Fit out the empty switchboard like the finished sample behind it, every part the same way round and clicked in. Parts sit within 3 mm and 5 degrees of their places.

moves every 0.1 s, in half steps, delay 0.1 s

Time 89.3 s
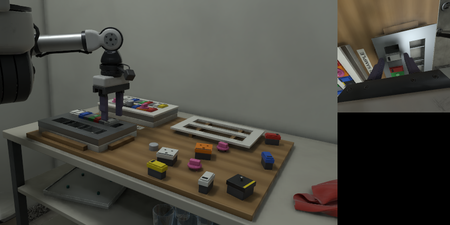C515 R459562458500600500449500414054e371514438

R559500404500436500500
R567500387500424500500e565482540
R571502378500418500500
R574502378498416499500
R574502378498416499500
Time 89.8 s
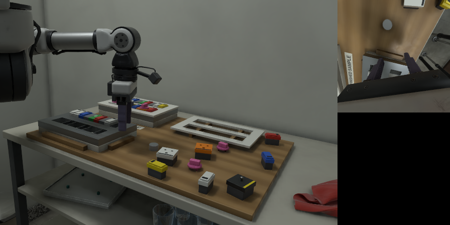C515 R473562434500600501502501400057e384509446

R574500378498418499500
R572500381500420500500
R565500389500424500500e642468519
R550502415498442499500
R534508446498462499500
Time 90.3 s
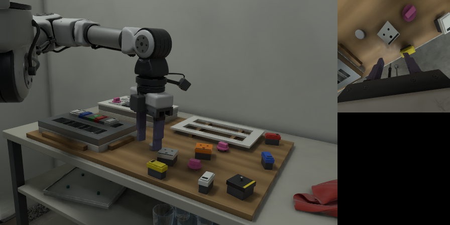C515 R492562404499600501566501425057e418500455

R517514475498480499500
R507518490
R501514498
hold
hold
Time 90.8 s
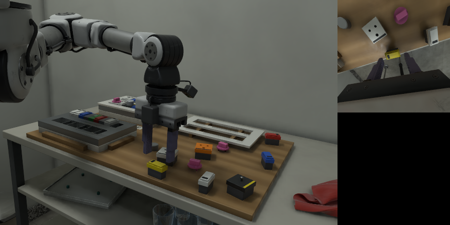C515 R497565396500600500578500438057e429499456

hold
R496512502500496500500
R495524504500494500500
R496530502
R499526502500498500460
R500518500500500500460
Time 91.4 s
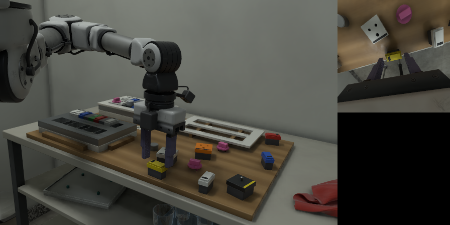C515 R496569397500600500580500440057e428501456

R500508500500500500460
R500502500500500500460
R500502500500500500490
R500502500500500500490
R500502500500500500490
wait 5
R500486500
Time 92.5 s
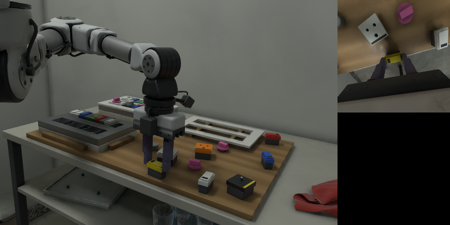C515 R496571397500600500580500440044e428502456

R500468500
R498438503500502500500
R494420511500506500500
R482434534502524501500e451488498
R468464561502544501500
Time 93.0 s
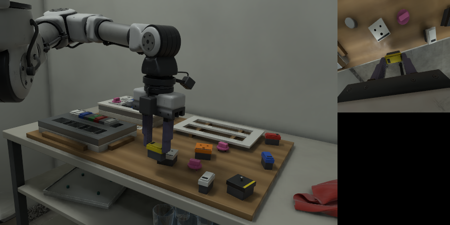C515 R495558398500600500578500437044e425497455

R452488589500564500500
R441496609500578500500
R437500618500586500500
R436500620502588501500
R434500621502588501500
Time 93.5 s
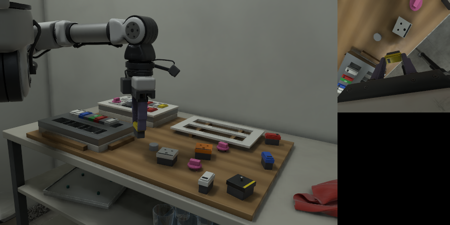C515 R481556423501600500527500404044e399506452

R434500621502586501500e411512459
R438502616502584501500e426500461
R444500606502578501500e446504469
R457500578500558500500e466510479
R474502550500538500500e477488484
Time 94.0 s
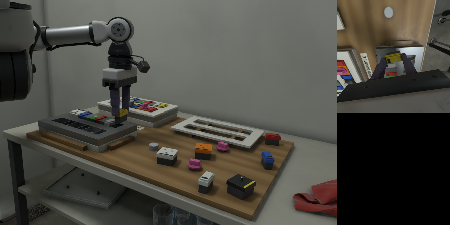C515 R465556451500600500457500409044e377511442

R487506523e487476490
R497510508502506501500e498478496
Re497486498
R500504500
R500500500
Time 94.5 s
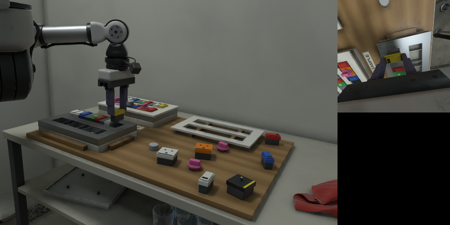C515 R463557456500600500447500415044e374508440

hold
R500502500
R500508500500502500500
R501518498
R501524498
R501528498
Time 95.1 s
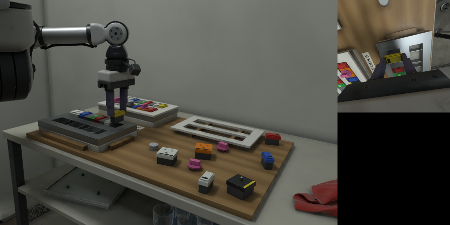C515 R463559456500600500447500415044e374508440

R500530500
R500530500
R500530500
R501530498
R501530498
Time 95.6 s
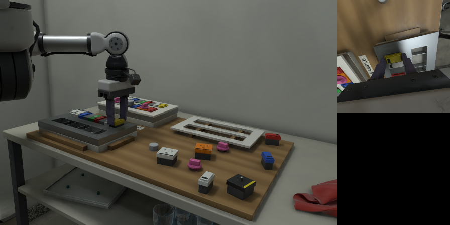C515 R463565456500600501447501415044e374511440

R500532500
R501524498
hold
hold
R501512498497500500510
R501504498
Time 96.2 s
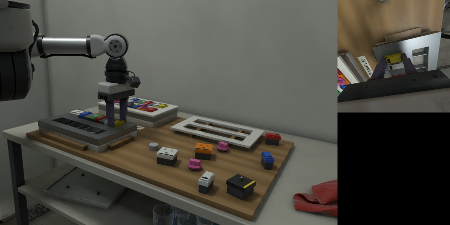C515 R463566456500600501447501415044e374512440

R501500498
hold
hold
hold
hold
hold
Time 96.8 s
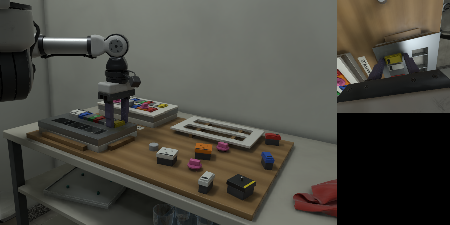C515 R463566456500600500447500415054e374512440

R500486500
R500474500500500500503
R505474496
R514486485502498501500
R535494461500494500500
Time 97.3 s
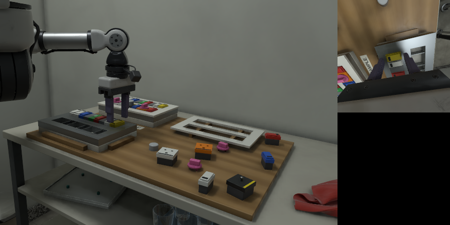C515 R464562455500600500447500415057e375509441

R558498438500490500500
R578500419500488500500
R588502409500486500500e596490546
R593502402500486500500e609490546
R593500402500484500500e619492542
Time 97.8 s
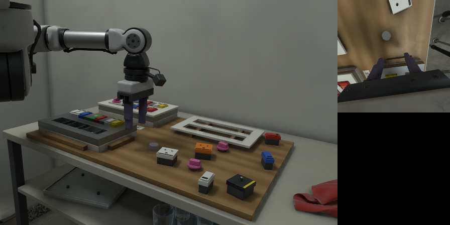C515 R484562435500600500456500410057e395506451

R588500406500486500500e621490533
R579500414498486499500
R559504437498490499500
R538506461498494499500
R518512483
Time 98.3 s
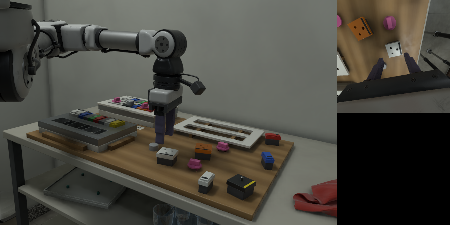C515 R501563417500600500466500406057e420504456

R506516495
R500514500
R500506500
hold
hold
R499512502
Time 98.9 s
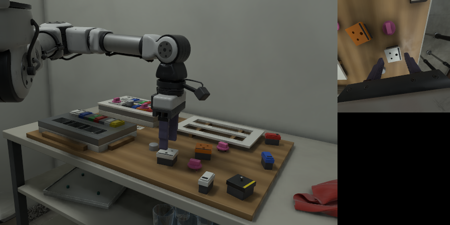C515 R502565416500600500466500406057e421505456

R499524502
R499532502
R500528500500500500460
R500520500500500500460
R500510500500500500460
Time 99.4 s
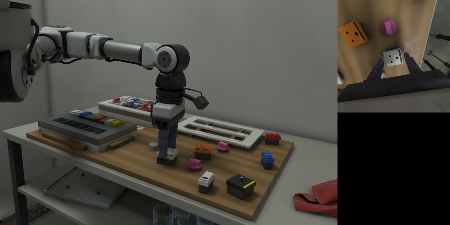C515 R502571416500600500466500406057e421508457

hold
hold
hold
hold
R500500500500500500460
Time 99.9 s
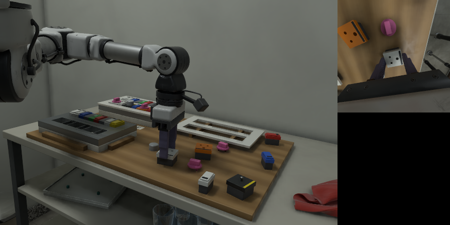C515 R502572416500600500466500406045e421509457

R500500500500500500490
R500500500500500500490
R500500500500500500490
hold
R500496500
R500482500
R500464500500498500500
R498436503500496500500
R488418509502488501500
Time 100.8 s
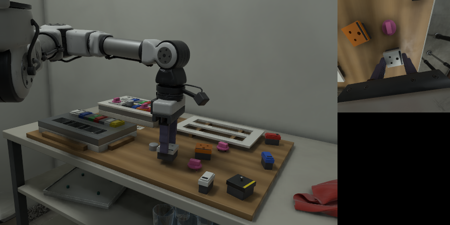C515 R502567416500600500467500406044e421507456

R463436522502462501500
R434468537500434500500
R406490554500406500500
R391498563500392500500e357494460
R384500565500384500500
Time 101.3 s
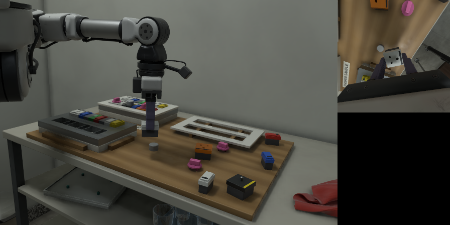C515 R487555425500600500518500402044e404498453

R384500565500382500500
R383500566500382503500
R383500566500384503500
R383500567500384500500
R384500565500382500500
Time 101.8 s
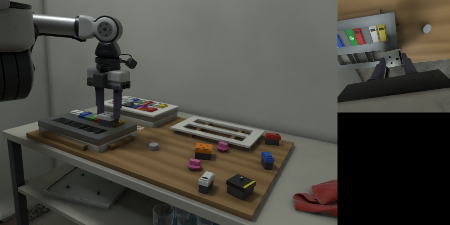C515 R457556441500600500594500465044e370496434

R386500566502382501500e426490413
R386500566500384503500
R387500565499386502500
R395500561500394500500
R419500546502418501500
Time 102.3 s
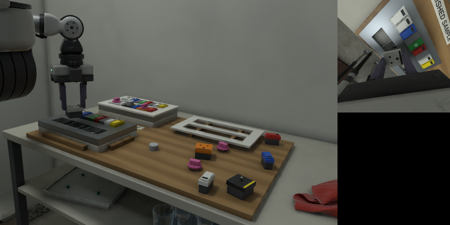C515 R427556458500600499578500562044e351493412

R448500531502446501500
R475506516502474501500
R492510507
R500508500
hold
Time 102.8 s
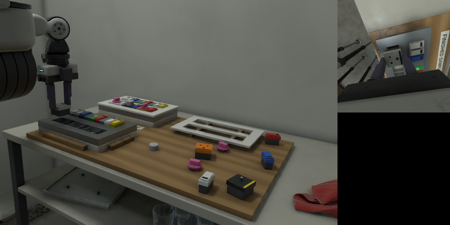C515 R417557463500600500553500585044e348491405

hold
hold
R502508501
R502518501
R502526501
R500530500
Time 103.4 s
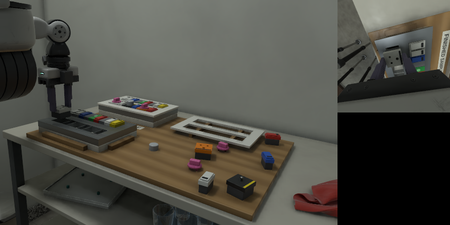C515 R418559463500600500553500585044e348492406

R500532500
R501532498
R501530498
R501530498
R501530498
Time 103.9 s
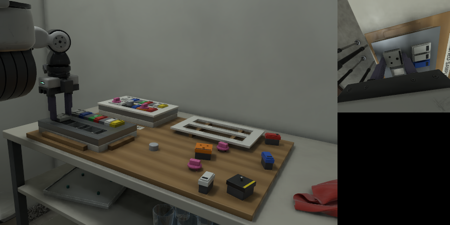C515 R418566463500600501553500585044e348495407

R503526500
hold
hold
R501514498498500499510
R501504498
R503500500
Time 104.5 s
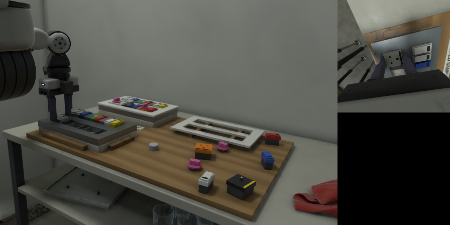C515 R417567463500600501553499585044e348496407

hold
hold
hold
hold
hold
R498486499
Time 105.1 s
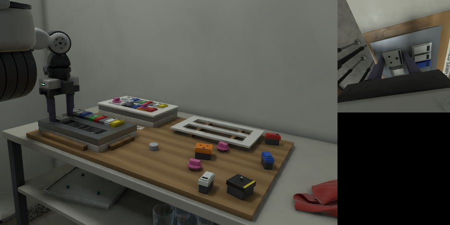C515 R418567463500600500553500585054e348496407

R501476498500502500500e501496498
R513478490500512500500
R530490478499526502500
R557496456499548502500
R583500435500570500500
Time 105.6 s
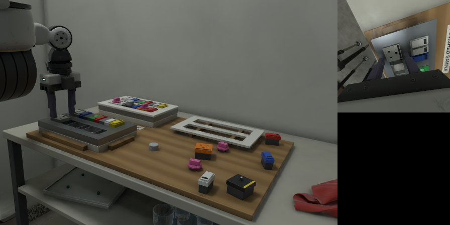C515 R421563461500600500560500580054e348495408

R600500423500584500500
R606500418500590500500
R609500417498592499500e557510580
R610502416498592499500e573512589
R612500420498592499500e595510596
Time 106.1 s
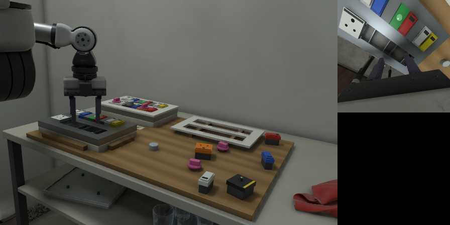C515 R445563443499600500598501521054e358495422

R613500423498592499500
R611500421498592499500
R609500417498592499500
R607500413500592500500
R606500412500592500500
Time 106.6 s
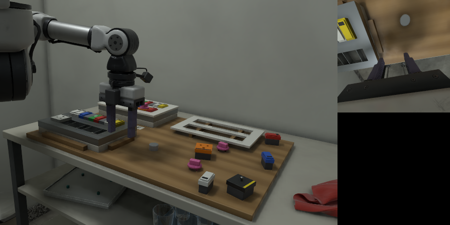C515 R474563422499600500582500443054e387496446

R606500412498590499500
R607500413498590499500e667518525
R607502416498592499500
R609502417498592499500
R607500421498588499500
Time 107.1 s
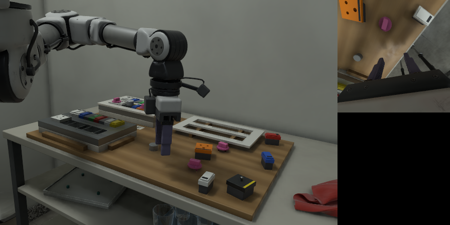C515 R501563400499600500515500401054e430498455

R597500426500580497500
R573502445501562498500
R547504465500540500500
R522510484498518499500
R506514495
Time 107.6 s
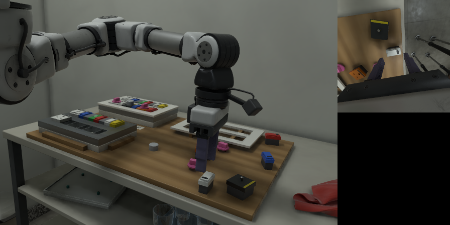C515 R523563384499600500453500412054e461501449

R500512500
hold
hold
hold
R498512503
R494524505500498500500
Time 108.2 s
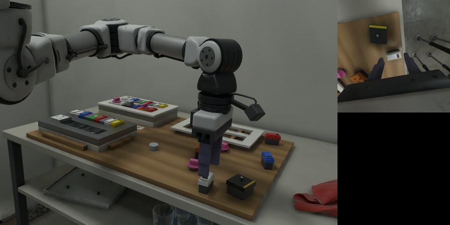C515 R524565384500600500453500412054e461502449

R495530504
R499526502500498500460
R500518500500500500460
R500508500500500500460
R500502500
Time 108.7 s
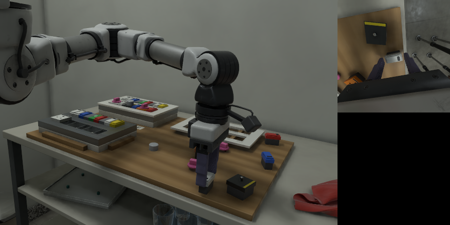C515 R523571385500600500454500411054e461504449

R500500500500500500460
R500500500500500500490
R500500500500500500490
R500500500500500500490
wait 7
R500484500
R499464502
R491434508500492500500
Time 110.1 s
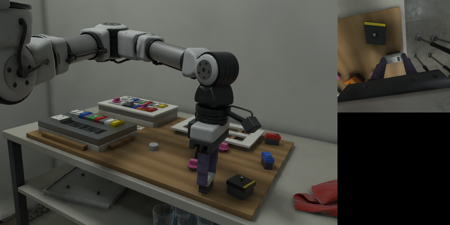C515 R523571385500600500454500411044e460504449

R478418519500480500500
R449434539500454500500e428466518
R420466562500428500500e389478526
R398490580502408501500e355484527
R388498586502400501500
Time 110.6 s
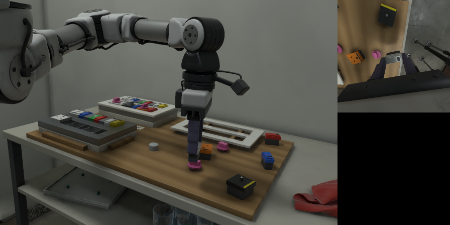C515 R513556392501600500482500402044e446496453

R386500586499396502500
R384502588499394502500
R385502591499396502500
R388500593502396501500
R388500590502396501500
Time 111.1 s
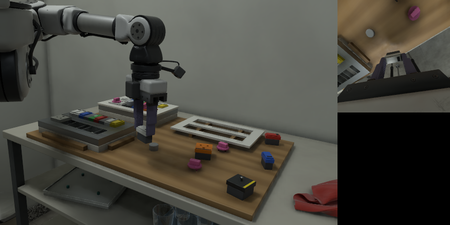C515 R484556414500600499566499425044e401493450

R386500589502396501500e352496416
R384500585499396502500e367500407
R384500585499396502500e382498401
R386500586502396501500e404492401
R386500589502396501500e424492409
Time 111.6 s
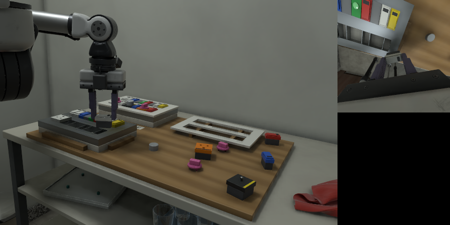C515 R452556438500600499599500517044e360492423

R389500589502400501500e441492419
R395500581500406503500
R420500562500428503500
R447500543502452501500
R476506522502476501500
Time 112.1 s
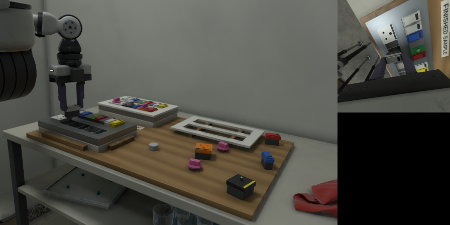C515 R428555456500600499562500579044e351490409

R492510507
R502510501
hold
hold
hold
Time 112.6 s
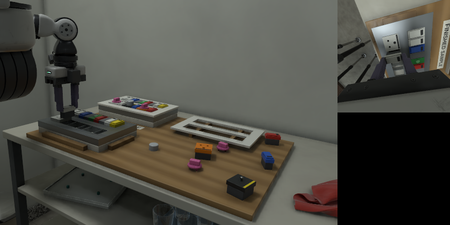C515 R425557459500600500553500585044e350490408

R502508501
R503516502
R504524501
R501528498
R498530499
R500530500
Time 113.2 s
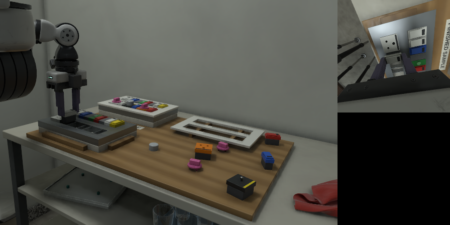C515 R425562459500600500553500585044e350492410

R502530501
R502530501
R502526501
R502528501
R502522501
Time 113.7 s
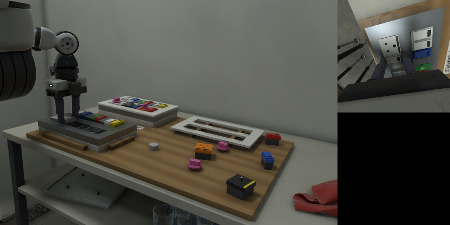C515 R425567459499600500553500585044e350494411

hold
hold
R502512501500502500510
R502504501
R502502501
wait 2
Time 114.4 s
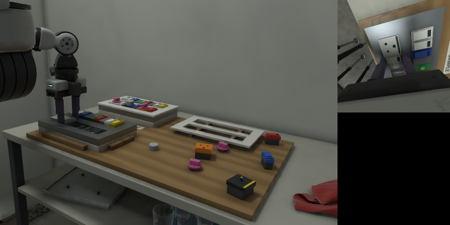C515 R425567459500600500553500585049e350494410

R500498500
hold
hold
hold
R500486500
R501472498500500500503
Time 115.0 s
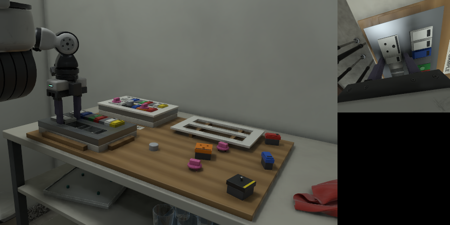C515 R425567459500600500554500584054e350494410

R506472495500502500500
R517484488500508500500
R543494470498520499500
R569498452500532500500e525504540
R594500436500542500500
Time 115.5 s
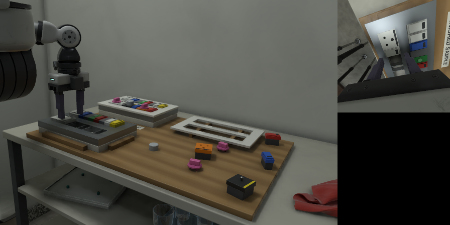C515 R429562456500600500559500581057e352491411

R606502428500548500500
R611502424500550500500
R611500424500550500500
R611500424498550499500
R611500424498550499500
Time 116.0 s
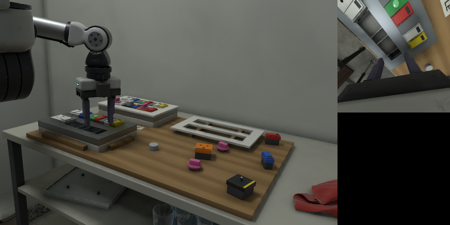C515 R456562439499600501586500551057e367490430

R611500421498550499500e629500579
R613500423498550499500e642506571
R611500424498550499500
R611500424500550500500
R611500424501550498500
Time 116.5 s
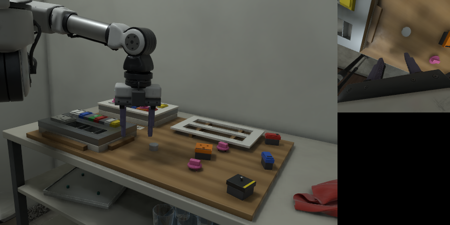C515 R485562419499600500600501509057e401490449

R613500423500552497500
R611500424498550499500
R611500424498550499500e654520487
R613500425500550500500
R611500424500550500500
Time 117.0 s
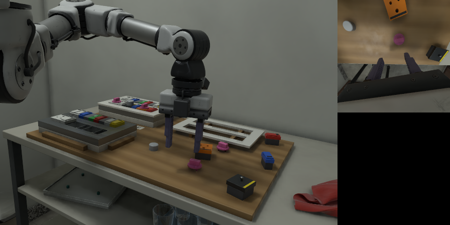C515 R516562398499600500592501460057e449492451

R607500426500548497500
R598502432500544497500
R573506451500532497500
R548510471500520500500
R521514489500510500500
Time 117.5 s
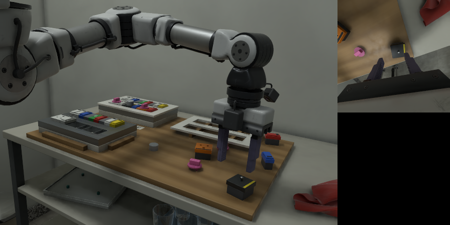C515 R539562383499600500573501432057e471495442

R507518498
hold
hold
R500500500
hold
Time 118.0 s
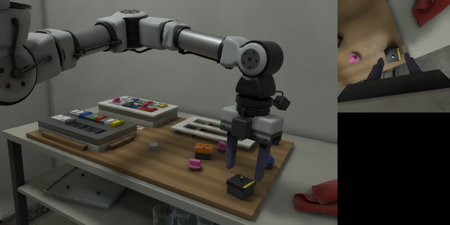C515 R541565381499600500570501428057e475496441

R500502500
R496512502
R495522504
R495528504
R497526500500500500460
R500516500498500499460
